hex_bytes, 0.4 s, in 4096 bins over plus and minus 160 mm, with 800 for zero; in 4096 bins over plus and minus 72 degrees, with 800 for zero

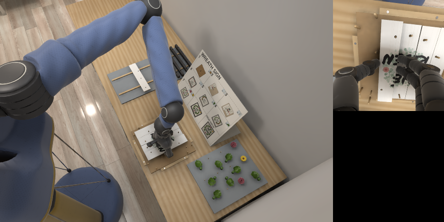R -33 1151 445, -2 100 1, -49 -1 87, 40, tips 0 -32 176, 15 31 178, -15 30 177. Base. Camera 1187, -1 87 50, 100 2 0

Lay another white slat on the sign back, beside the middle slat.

800800800800800800B3880075E81F800885812800877811800800800
